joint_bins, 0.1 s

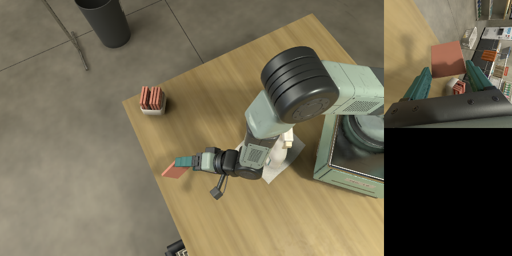R joints -32 50 5 125 31 -53 74, 475 216 138, 81 12 -58, 54 24 81, 71. Camera 299 418 1035, 21 -33 -92, -94 -33 -10

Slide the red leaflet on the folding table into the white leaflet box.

127 126 122 126 125 134 115 187
